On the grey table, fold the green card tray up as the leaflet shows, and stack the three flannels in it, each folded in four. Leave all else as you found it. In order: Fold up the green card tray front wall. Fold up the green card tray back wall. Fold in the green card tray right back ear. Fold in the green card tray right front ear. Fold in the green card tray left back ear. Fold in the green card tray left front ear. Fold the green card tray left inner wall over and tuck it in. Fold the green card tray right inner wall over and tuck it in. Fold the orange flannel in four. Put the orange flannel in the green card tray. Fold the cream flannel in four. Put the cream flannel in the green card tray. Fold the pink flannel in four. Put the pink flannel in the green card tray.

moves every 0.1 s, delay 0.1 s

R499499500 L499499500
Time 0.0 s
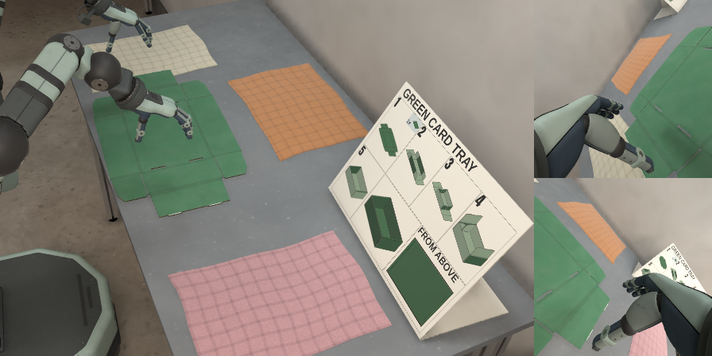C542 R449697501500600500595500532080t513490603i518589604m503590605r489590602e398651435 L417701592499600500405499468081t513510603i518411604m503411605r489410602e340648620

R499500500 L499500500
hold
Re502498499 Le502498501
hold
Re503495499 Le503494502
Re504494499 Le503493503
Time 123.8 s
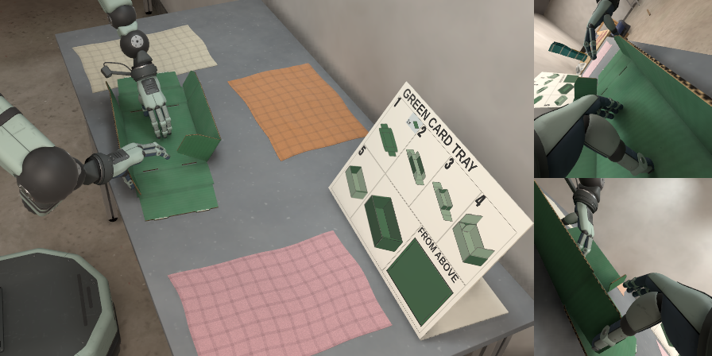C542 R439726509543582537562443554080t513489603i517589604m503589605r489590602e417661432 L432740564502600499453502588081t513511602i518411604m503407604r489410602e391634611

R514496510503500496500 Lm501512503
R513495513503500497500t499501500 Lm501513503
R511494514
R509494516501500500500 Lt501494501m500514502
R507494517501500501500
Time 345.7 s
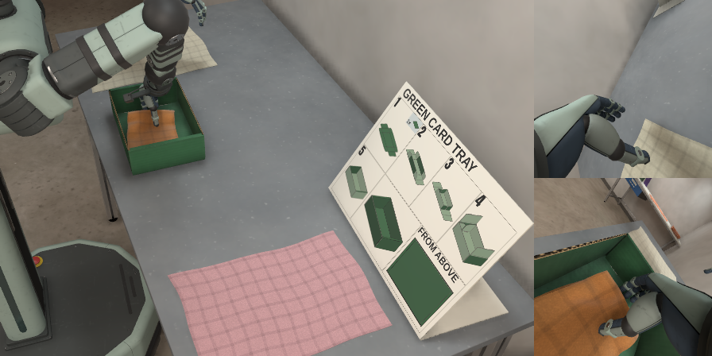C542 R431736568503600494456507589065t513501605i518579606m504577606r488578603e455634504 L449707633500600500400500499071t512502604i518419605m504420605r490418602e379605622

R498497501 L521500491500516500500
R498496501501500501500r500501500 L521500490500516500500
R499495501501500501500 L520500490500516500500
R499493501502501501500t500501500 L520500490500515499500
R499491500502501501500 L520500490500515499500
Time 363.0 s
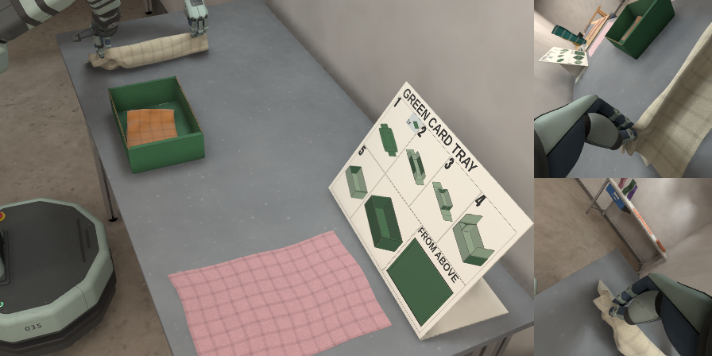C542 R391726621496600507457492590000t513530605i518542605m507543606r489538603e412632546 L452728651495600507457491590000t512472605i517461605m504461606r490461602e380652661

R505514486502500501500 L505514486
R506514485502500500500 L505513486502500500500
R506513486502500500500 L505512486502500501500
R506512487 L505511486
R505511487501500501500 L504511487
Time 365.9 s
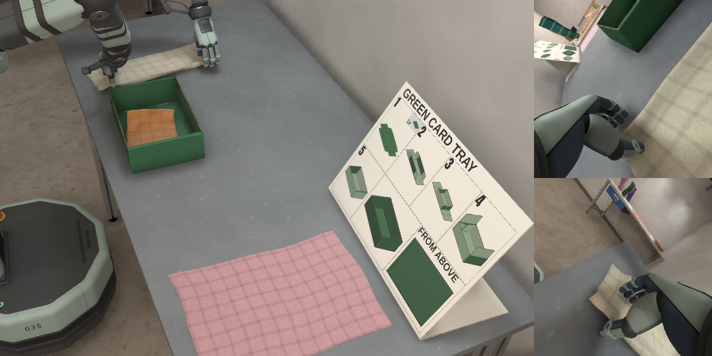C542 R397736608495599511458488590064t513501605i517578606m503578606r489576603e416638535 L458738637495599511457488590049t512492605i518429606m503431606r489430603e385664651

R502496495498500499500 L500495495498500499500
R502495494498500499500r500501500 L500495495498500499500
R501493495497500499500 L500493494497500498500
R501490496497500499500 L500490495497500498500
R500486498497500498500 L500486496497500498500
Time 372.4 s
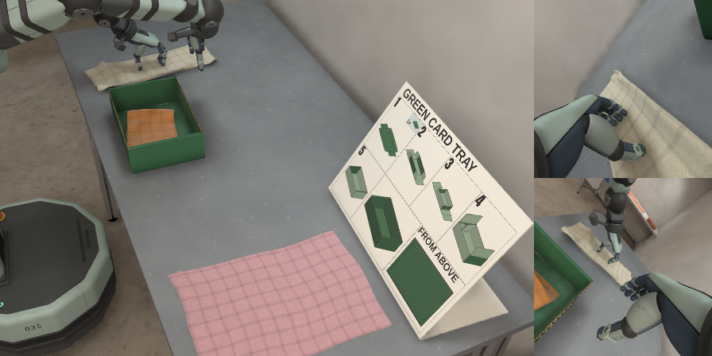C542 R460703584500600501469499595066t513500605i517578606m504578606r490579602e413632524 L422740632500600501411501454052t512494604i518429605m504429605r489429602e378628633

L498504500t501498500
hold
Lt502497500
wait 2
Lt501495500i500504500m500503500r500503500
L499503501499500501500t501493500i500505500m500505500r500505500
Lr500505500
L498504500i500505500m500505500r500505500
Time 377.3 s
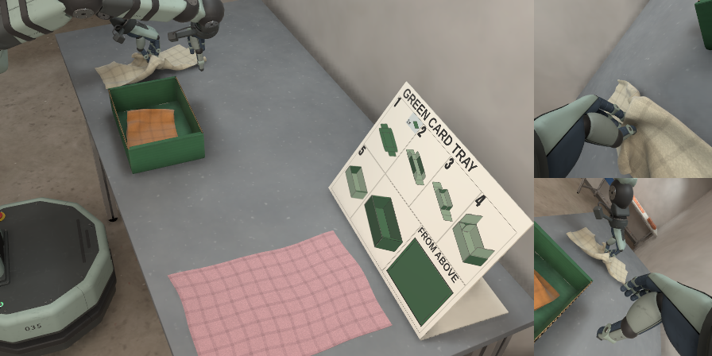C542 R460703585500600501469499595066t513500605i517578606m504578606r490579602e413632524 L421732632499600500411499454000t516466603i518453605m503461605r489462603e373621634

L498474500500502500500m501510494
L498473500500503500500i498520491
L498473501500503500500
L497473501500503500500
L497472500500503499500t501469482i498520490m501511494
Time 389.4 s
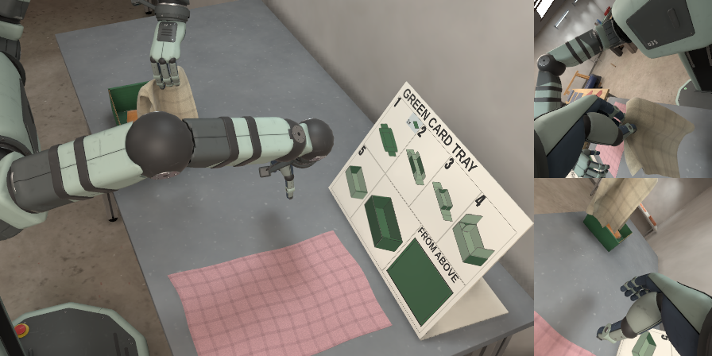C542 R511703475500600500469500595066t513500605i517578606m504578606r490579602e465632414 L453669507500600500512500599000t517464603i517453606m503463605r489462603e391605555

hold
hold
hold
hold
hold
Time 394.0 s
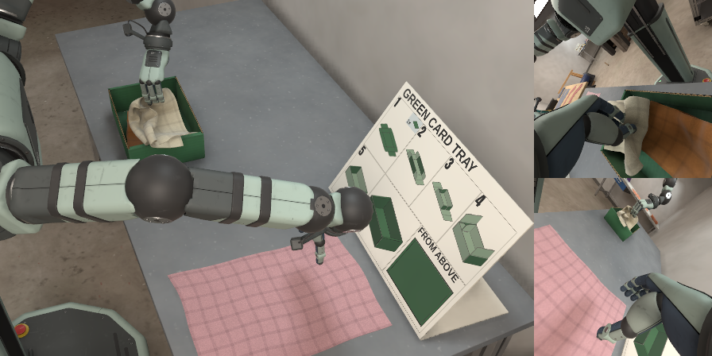C542 R523708439500600500469500595066t513500605i517578606m504578606r490579602e466640401 L435713552500600500513500599000t517464603i517453606m503463605r489462603e391614568

L493517517498500500500
L493517517498500500500
L493516517498500500500
L493516517498500501500
L493516516498500501500
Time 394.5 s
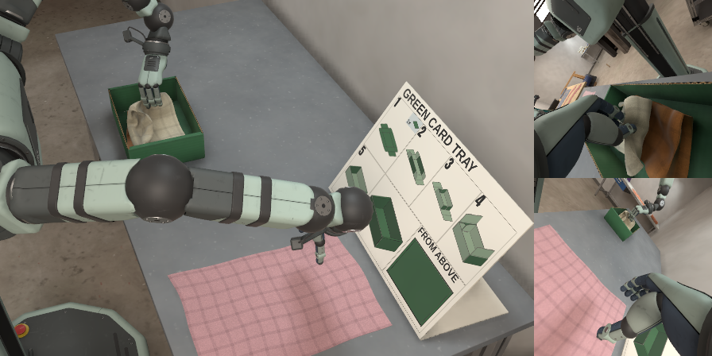C542 R523708439500600500469500595066t513500605i517578606m504578606r490579602e466640401 L432723562500600495513505599000t517464603i517453606m503463605r489462603e394623574

L494514515498500500500
L494511514
L494508512499500500500
L495505509
L497503506
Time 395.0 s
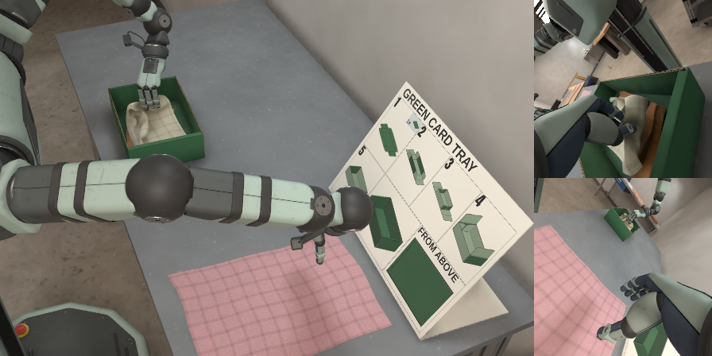C542 R523708439500600500469500595066t513500605i517578606m504578606r490579602e466640401 L429729569499600492513508599000t517464603i517453606m503463605r489462603e394628577

L498502504
hold
hold
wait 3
L500499499499500500500
hold
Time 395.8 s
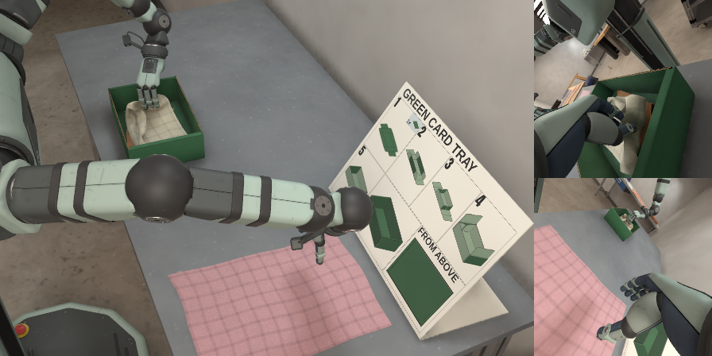C542 R523708439500600500469500595066t513500605i517578606m504578606r490579602e466640401 L428730571499600492513508599000t518464603i517452606m503463605r489462603e394629578

hold
hold
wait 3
Lt499476487i499517492m501504496r500497500
Lt497495497i500503497m500490500r499488501
Lt494515501i499489499m500481501r499480501
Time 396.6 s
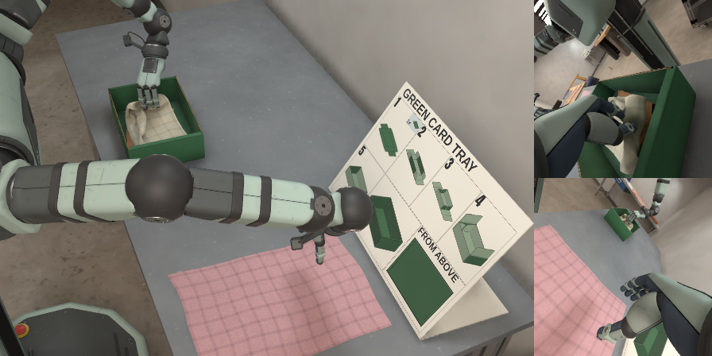C542 R523708439500600500469500595066t513500605i517578606m504578606r490579602e466640401 L429730571499600491513509599000t519464603i522452606m503461604r489458603e394630578

Lt493520502i496485500m500477502r500482500
Lt495522501i498485500m501481500r501490499
Lt498511501i499493500m501490500r501493499
Lt500503500m501497500
Li500501500
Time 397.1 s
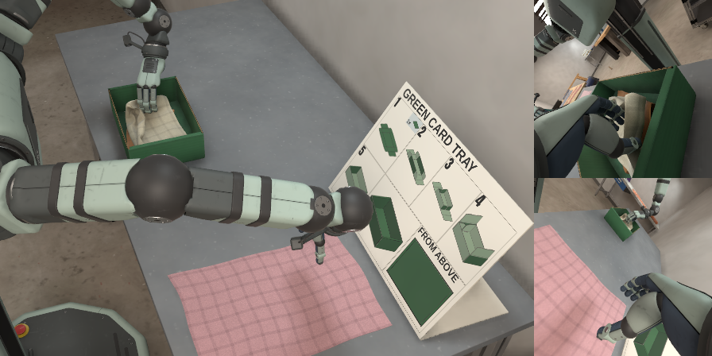C542 R523708439500600500469500595066t513500605i517578606m504578606r490579602e466640401 L429730571499600491513509599035t512485605i518437605m504437605r489439602e394630578

Lm500501500
Lr500499500
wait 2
L498499500
L498498500
L499497501
L499497501
L498496501501500500500
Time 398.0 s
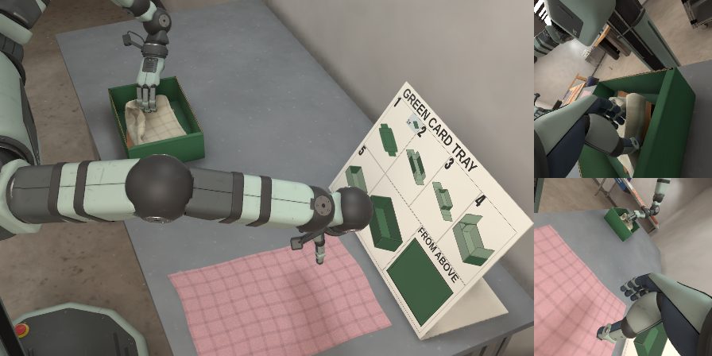C542 R523708439500600500469500595066t513500605i517578606m504578606r490579602e466640401 L428730571499600491513509599034t513484605i518438605m504438605r489437602e394629578

L498494500502499500500
L499491500502498499500
L499488500503497499500
L499486500503495500500
L499484500502494500500
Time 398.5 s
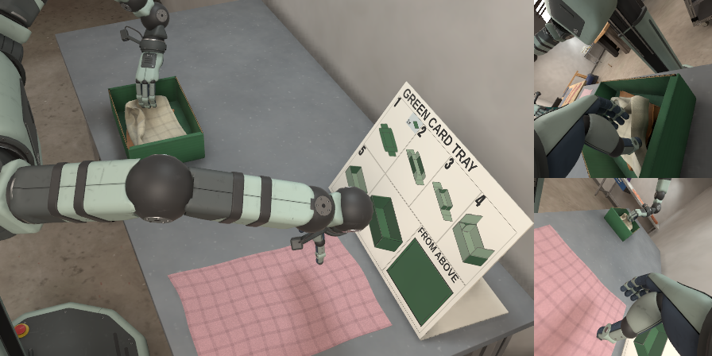C542 R523708439500600500469500595066t513500605i517578606m504578606r490579602e466640401 L428726572500600495509505599034t513484605i518438605m504438605r489437602e391624577

L498483499502494500500
L499483498502493500500
L499484498502493500500
L499486498502494500500
L499490498502496500500
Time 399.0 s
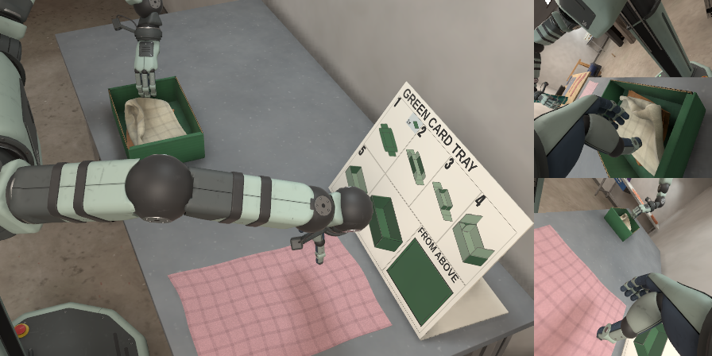C542 R523708439500600500469500595066t513500605i517578606m504578606r490579602e466640401 L428717572500600499497501600034t513484605i518438605m504438605r489437602e384618575

L500493498501498500500e494498500
L500496498500499500500
hold
hold
L500499498500499500500
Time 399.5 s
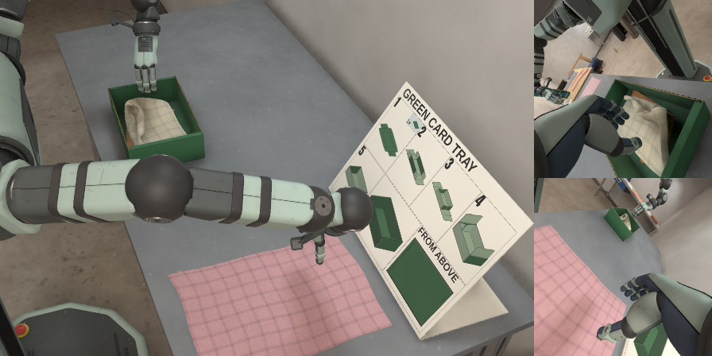C542 R523708439500600500469500595066t513500605i517578606m504578606r490579602e466640401 L429715571500600500494500600034t513484605i518438605m504438605r489437602e382617575

L501500495t500504500i500496500m500496500r500496500
L502501491501497500500t500507500i500492500m500493500r500493500
L503502487502496500500t500510500i500490500m500490500r500490500
L505503483502494500500t500511500i500489500m500489500r500489500
L506505480502492500500t500510500i500491500m500490500r500490500
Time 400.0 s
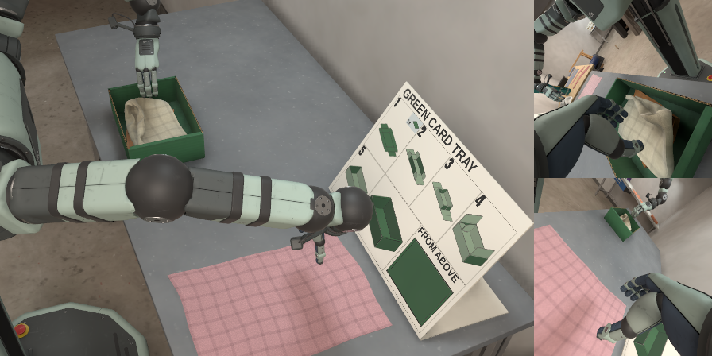C542 R523708439500600500469500595066t513500605i517578606m504578606r490579602e466640401 L430716567500600501489498599050t513492605i518429605m504429605r489429603e382617574

L506508480502491500500
L505511480503491500500
R499499500 L504515482503491500500
L504517485503491500500
L503519488503491501500
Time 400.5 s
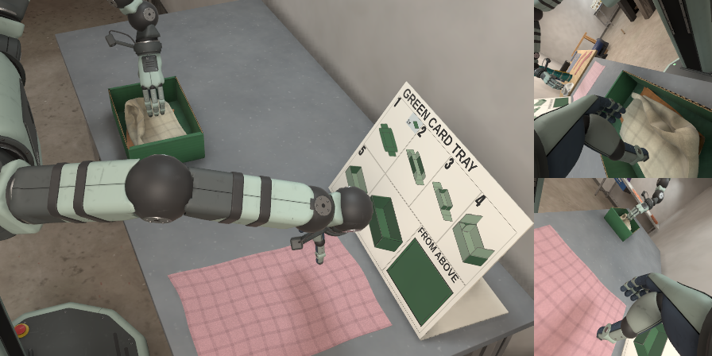C542 R523708439500600500469500595066t513500605i517578606m504578606r490579602e466640401 L433722557498600506473493596066t512500605i518422605m504421605r489421602e386618573

L501520492503493501500
L499518495502496500500
L498515498
L498510500
L498506500
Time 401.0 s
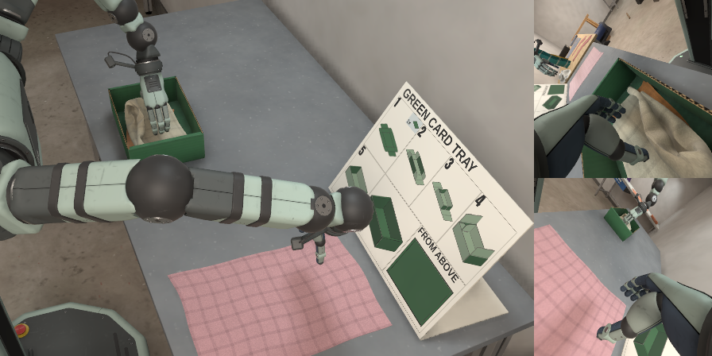C542 R523708439500600500469500595066t513500605i517578606m504578606r490579602e466640401 L434731554496599510465489593066t512500605i518422605m504421605r489421602e391622575

L497502499
L496500498
L494499498
L491500497
L489500497
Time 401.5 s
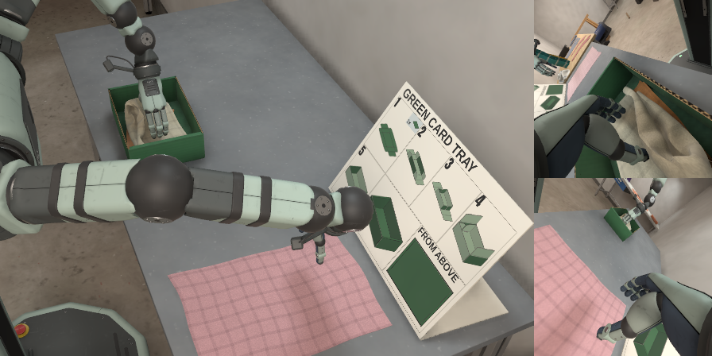C542 R523708439500600500469500595066t513500605i517578606m504578606r490579602e466640401 L432732553497599510465490593066t512500605i518422605m504421605r489421602e390622575

L489500497
L489500497
L489500497
L489501496
L490501497
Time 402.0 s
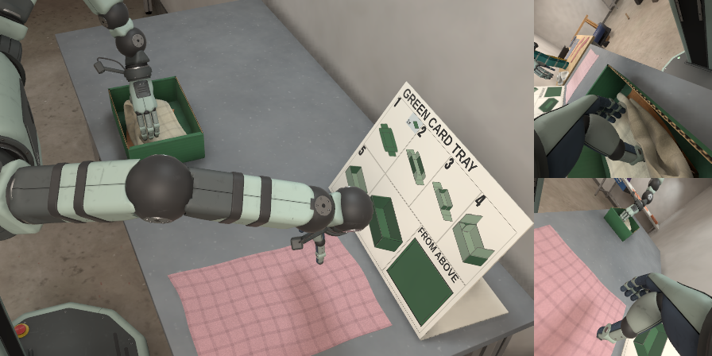C542 R523708439500600500469500595066t513500605i517578606m504578606r490579602e466640401 L427733552497599510465490593066t512500605i518422605m504421605r489421602e387621575

L490501497
L490501497
L492501497
L494501498
hold
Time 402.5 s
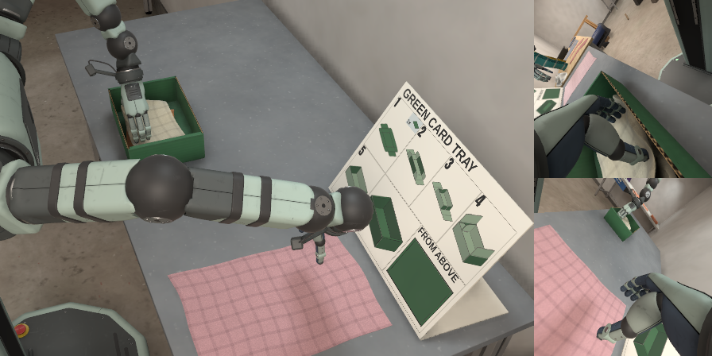C542 R523708439500600500469500595066t513500605i517578606m504578606r490579602e466640401 L423733550497599510465490593066t512500605i518422605m504421605r489421602e386620576

hold
hold
L499501501499500500500
L499502502
L498503503498500499500
L498504504497500499500
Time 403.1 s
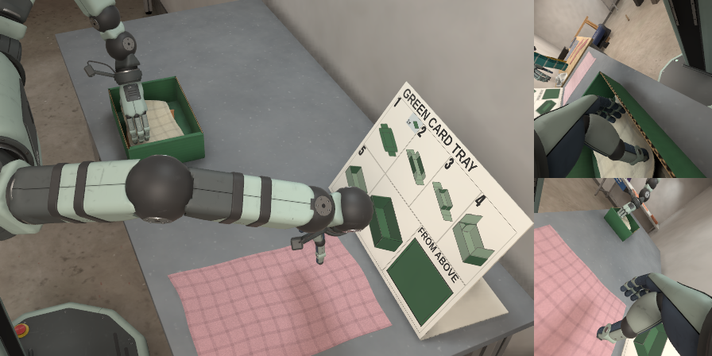C542 R523708439500600500469500595066t513500605i517578606m504578606r490579602e466640401 L422734551497600509465491593066t512500605i518422605m504421605r489421602e386622577

L498504504497500499500
L498504504498500499500
L498504503498500499500
L498503503498500499500
hold
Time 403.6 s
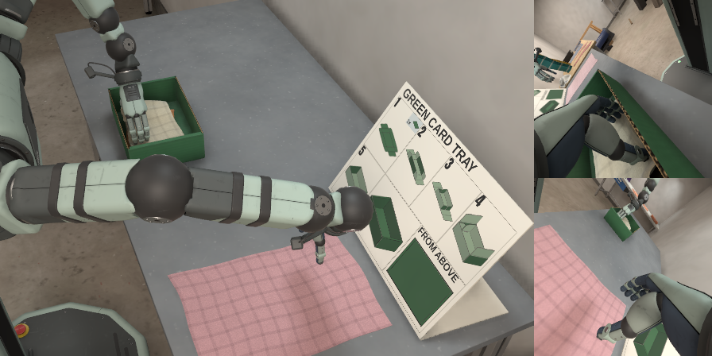C542 R523708439500600500469500595066t513500605i517578606m504578606r490579602e466640401 L421737552499600504465496594066t512500605i518422605m504421605r489421602e384625580

hold
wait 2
L500501500m500501500
hold
L499501500
L499501500
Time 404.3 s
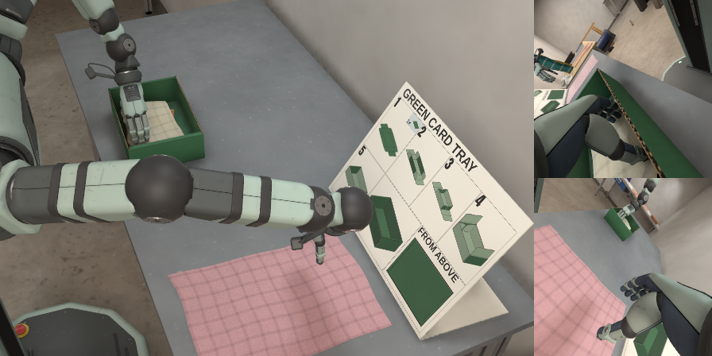C542 R523708439500600500469500595066t513500605i517578606m504578606r490579602e466640401 L421737553499600503465497594066t512500605i518422605m504421605r489421602e384625580

hold
L499501500t501501500
L499502500
Li500499500m499501500
Lt500500499
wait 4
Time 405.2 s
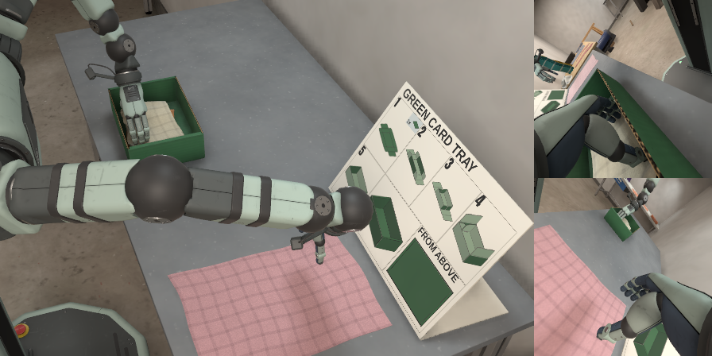C542 R523708439500600500469500595066t513500605i517578606m504578606r490579602e466640401 L421737552499600503465497594066t513500604i518422605m503421605r489421602e384625580

L499498501
L499494501t500500501
L499487500
L499479499m501500500
L499473499
L501470498499500500500
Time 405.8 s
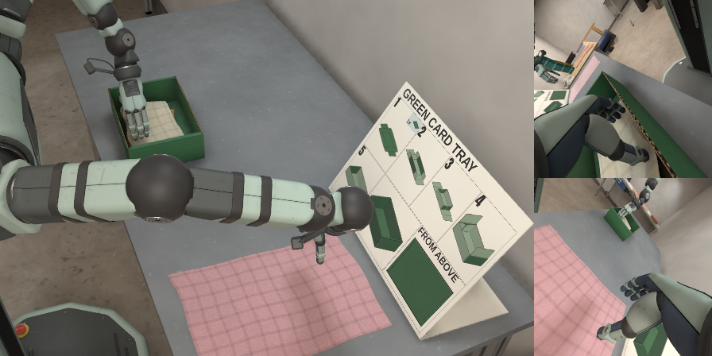C542 R523708439500600500469500595066t513500605i517578606m504578606r490579602e466640401 L422731553499600503465497594066t512500605i518421605m503422605r489421602e380619577

L505469497
L509470496498500500500
L513472496
L515473497
L514477498
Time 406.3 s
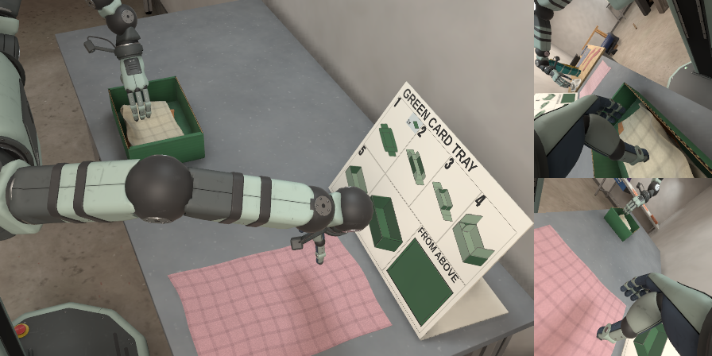C542 R523708439500600500469500595066t513500605i517578606m504578606r490579602e466640401 L426715551499600501465499594066t512500605i518421605m504422605r489421602e375612571

L513481499
L510487499
L506492500499500499500
L502497500
hold
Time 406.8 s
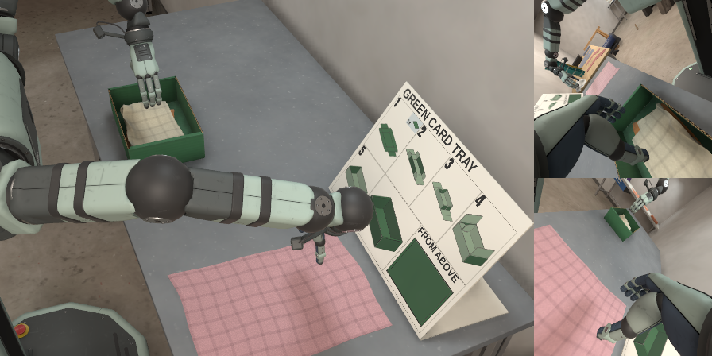C542 R524708439500600500469500595066t513500605i517578606m504578606r490579602e466640401 L432708551500600500465500594066t512500605i518421605m504422605r489421602e375610570

hold
hold
L500500496t500497500i500503500m500503500r500502500
L501500491t500494500i500507500m500507500r500506500
L503499484t500491500i500509500m500510500r500509500
L505500477t500490500i500505500m500505500r500510500
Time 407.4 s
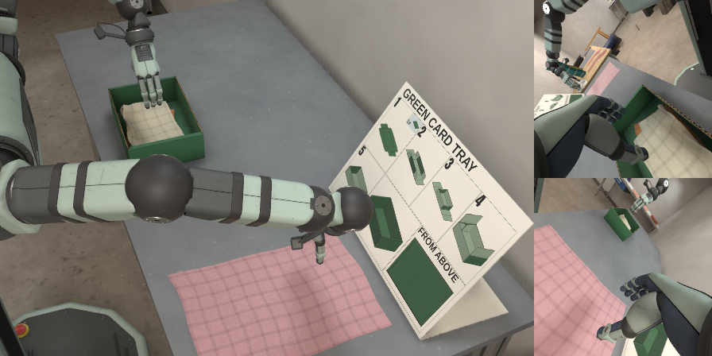C542 R523708439500600500469500595066t513500605i517578606m504578606r490579602e466640401 L433708548500600500465500594058t513496605i518426605m504427605r489425602e376610569

L507500467t500496500i500505500m500505500r500504500
L509500460t500497500i500504500r500503500
L510500457t500498500i500502500m500501500
L510500456t501485498i500507499m500504499
L510500455t500499500i500501500m500501500
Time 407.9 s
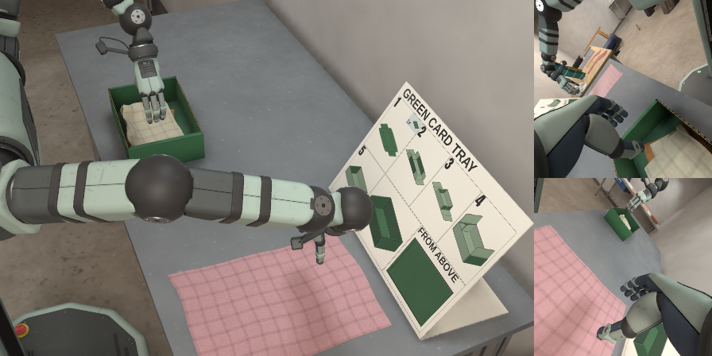C542 R523708439500600500469500595066t513500605i517578606m504578606r490579602e466640401 L438708530499600501465499594044t513489605i518432605m504433605r489432603e385608563

L510500455
L510500455
L510500455
L510500455
L510500456e525503478
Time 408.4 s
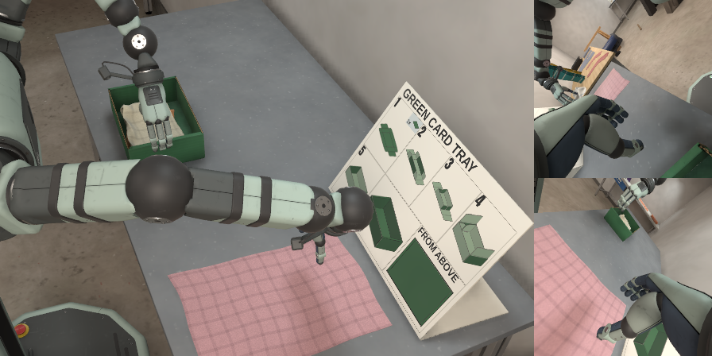C542 R524708439500600500469500595066t513500605i517578606m504578606r490579602e466640401 L444708506499600501465499594042t513488605i518433605m504434605r489432603e399607551

L510500456e524504476
L510501456
L510500456
L510500456
L509500456499500500500
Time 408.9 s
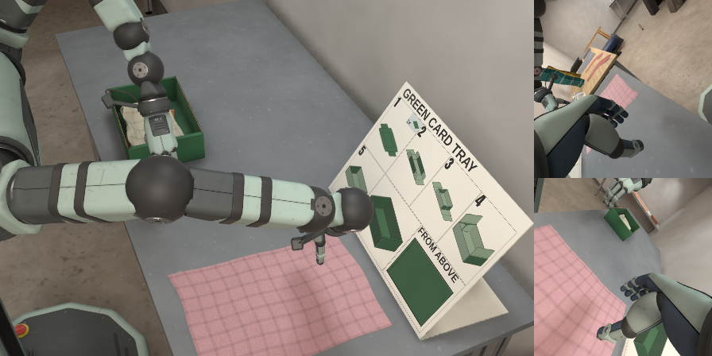C542 R524708439500600500469500595066t513500605i517578606m504578606r490579602e466640401 L450709482500600501465499594042t513488605i518433605m504434605r489432603e410608536

L509500456
L509500458
L509500460
L508500466
L505500473
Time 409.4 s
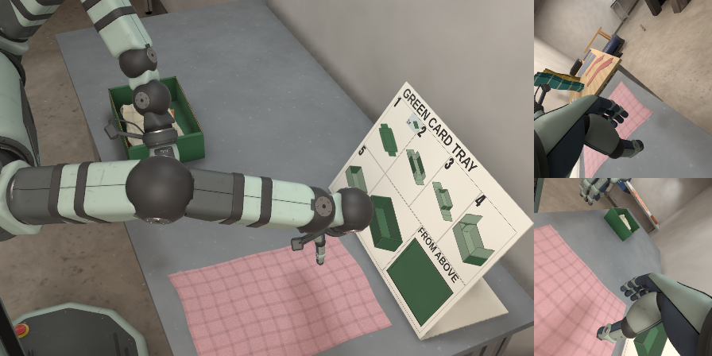C542 R524708439500600500469500595066t513500605i517578606m504578606r490579602e466640401 L456709459499600501465499594042t513488605i518433605m504434605r489432603e416612520

L503499482
L502499490
L500499496
hold
hold
